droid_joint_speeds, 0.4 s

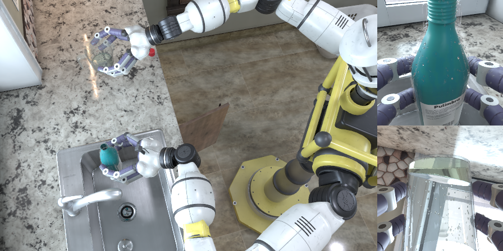R joints 98 10 -102 62 67 -23 -65, 1100 108 969, 74 54 -40, -65 73 -21, 96, tips 30 -62 234, 29 60 234, -29 64 234, -29 -65 234. L joints 105 61 -115 123 -160 74 9, 846 496 899, 88 28 -38, 30 -95 1, 69, tips 30 49 234, 29 -46 233, -29 -49 234, -29 51 235. Torso joints 597. Camera 443 820 2199, 12 -42 -90, -91 -41 7

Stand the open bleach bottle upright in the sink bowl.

[-0.25, -0.07, 0.21, -0.24, -0.84, -0.28, 0.97, 0.59, 0.000, 0.000, 0.000, 0.000, 0.000, 0.000, 0.000, 0.000, 0.000, 0.000, 0.000, 0.000, -0.26, -0.31, -0.04, -0.40, -0.03, 0.31, 0.36, 0.73, 0.000, 0.000, 0.000, 0.000, 0.000, 0.000, 0.000, 0.000, 0.000, 0.000, 0.000, 0.000, 0.001]
